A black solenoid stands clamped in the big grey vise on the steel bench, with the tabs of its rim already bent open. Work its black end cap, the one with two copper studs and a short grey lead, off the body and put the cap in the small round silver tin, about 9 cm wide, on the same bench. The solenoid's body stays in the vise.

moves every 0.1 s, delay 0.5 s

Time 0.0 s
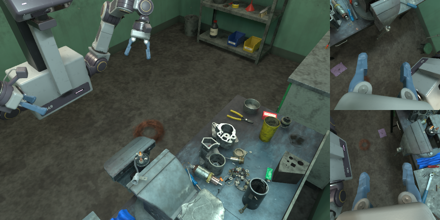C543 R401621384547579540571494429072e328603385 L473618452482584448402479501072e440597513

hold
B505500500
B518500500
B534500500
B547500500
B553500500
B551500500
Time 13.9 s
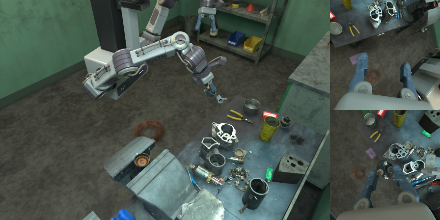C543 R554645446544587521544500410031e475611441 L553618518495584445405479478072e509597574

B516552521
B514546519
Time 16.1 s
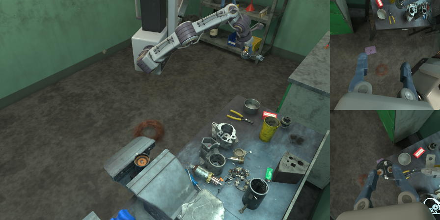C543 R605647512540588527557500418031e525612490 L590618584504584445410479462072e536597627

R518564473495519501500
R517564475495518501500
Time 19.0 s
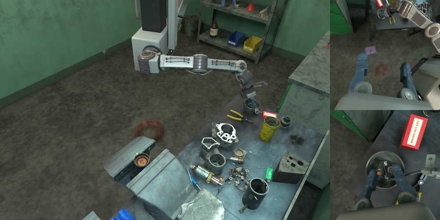C543 R624718493542591497513490401031e543654497 L590618584504584445410479462072e536597627

hold
hold
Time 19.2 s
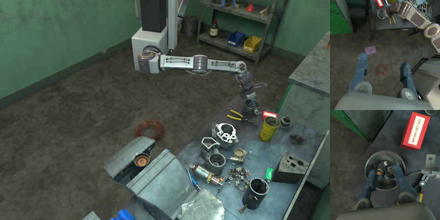C543 R624719493542591497513490401031e543655497 L590618584504584445410479462072e536597627

hold
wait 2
R500499500
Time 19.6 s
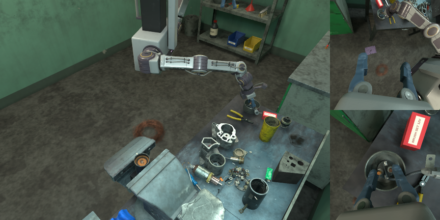C543 R624719493542591497513490401031e543655497 L590618584504584445410479462072e536597627

R500495500
R500489500500500500531
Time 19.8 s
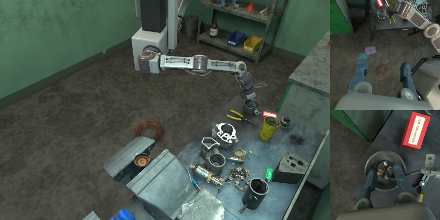C543 R624719493542591497513490401041e543655497 L590618584504584445410479462072e536597627

R500477500
R498466500
R494454500
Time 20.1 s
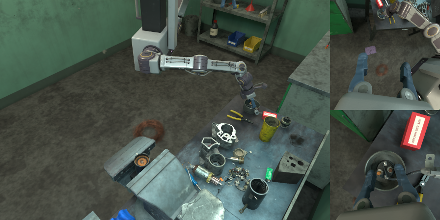C543 R624719493542591497513490401041e543655497 L590618584504584445410479462072e536597627

R490448501
R486448501
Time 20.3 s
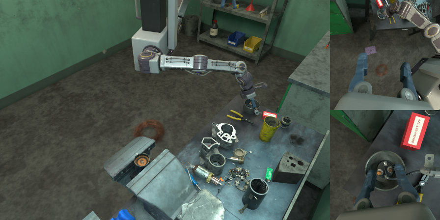C543 R624718493542591497513490401041e543654497 L590618584504584445410479462072e536597627

R485453501500500501500
R486463501
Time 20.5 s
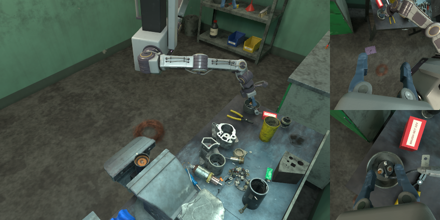C543 R624713493542591497513490401041e543651496 L590618584504584445410479462072e536597627

R489474501
R493485501
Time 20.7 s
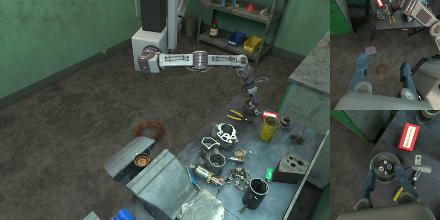C543 R623705493542590496513490401041e542645493 L591618584504584445410479462072e536597627

hold
hold
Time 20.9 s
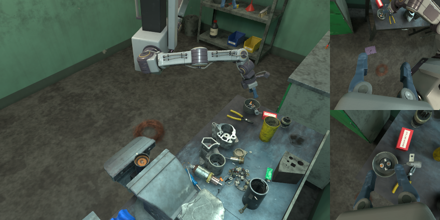C543 R621697494543590496513490401046e540639491 L591618584504584445410479462072e536597627

hold
hold
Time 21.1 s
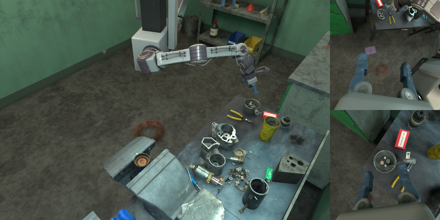C543 R619692494542591496513490401063e538635489 L590618584504584445410479462072e536597627

hold
hold
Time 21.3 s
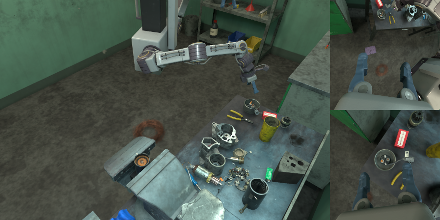C543 R618691494542591496513490401072e538634489 L590618584504584445410479462072e536597627

hold
hold
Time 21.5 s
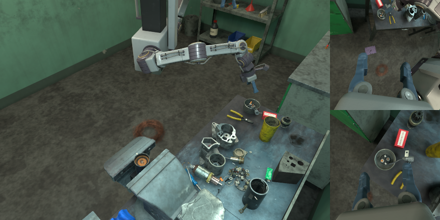C543 R618690494542591496513490401072e538634489 L590618584504584445410479462072e536597627

hold
hold
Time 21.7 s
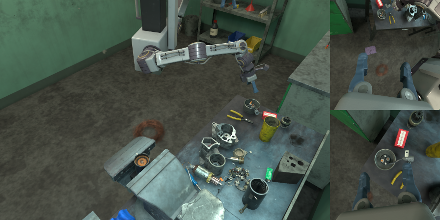C543 R618690494542591496513490401072e538634489 L590618584504584445410479462072e536597627

hold
hold
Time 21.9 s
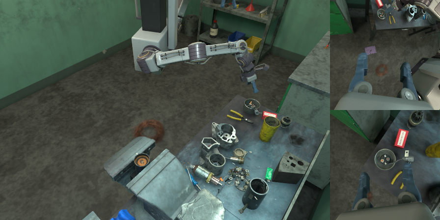C543 R618690494542591496513490401072e538634489 L590618584504584445410479462072e536597627

hold
hold
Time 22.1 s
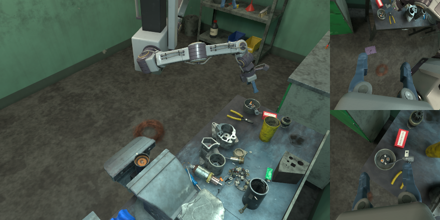C543 R618690494542591496513490401072e538634489 L590618584504584445410479462072e536597627

done
